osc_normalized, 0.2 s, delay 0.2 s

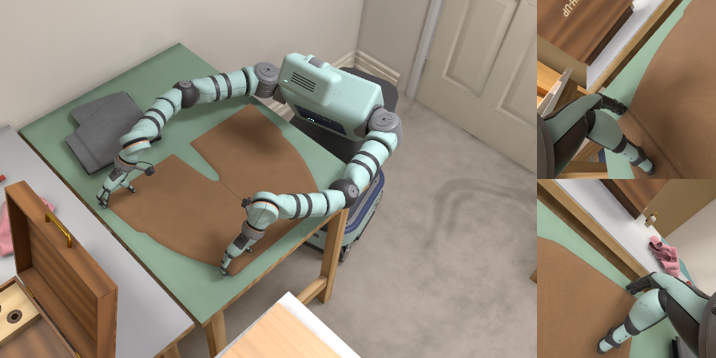R 824 -371 12, 0 0 -100, 92 -40 0, 81, tips 13 -11 103, 18 88 105, 4 89 105. L 817 61 11, -1 0 -100, -97 26 1, 81, tips 12 10 103, 18 -89 104, 3 -91 105. Base. Camera 1471 549 1392, -54 -32 -78, -52 85 1

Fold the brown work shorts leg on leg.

[-0.017, 0.005, 0.000, -0.019, -0.007, 0.000, 0.80, 0.006, 0.094, -0.032, -0.002, -0.076, -0.014, 0.000, -0.047, -0.007, -0.013, 0.005, 0.009, -0.013, -0.012, -0.001, 0.60, 0.013, -0.182, -0.033, -0.006, 0.127, -0.002, 0.001, 0.072, -0.002, 0.000, 0.000, 0.000]
